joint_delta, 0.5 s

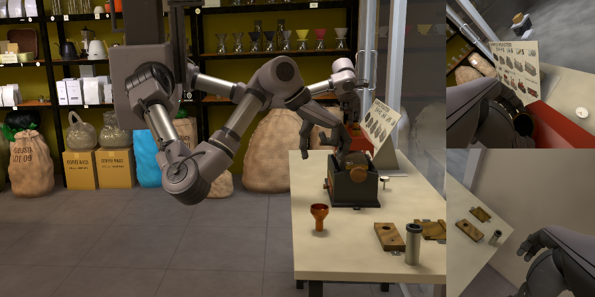R joints 27 50 125 51 -103 27, 490 -410 348, 0 0 -100, 100 0 0, 67, tips 15 6 124, 24 87 125, 5 88 126, -11 40 66, -27 38 59. L joints 66 -10 40 -34 -93 66, 719 243 275, -2 -9 -100, -45 -89 9, 36, tips 14 -20 125, 23 -70 125, 5 -71 125, -12 -42 56, -28 -39 51. Torso joints 478. Base. Camera 306 -1441 662, -5 96 -27, 100 4 -5

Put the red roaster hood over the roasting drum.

R502496499497498498499t500500500i500500500m500501500r500500500l500500500 L493514457547535529485t506455481i498524492m500522491r500499499l500499500 B500500500
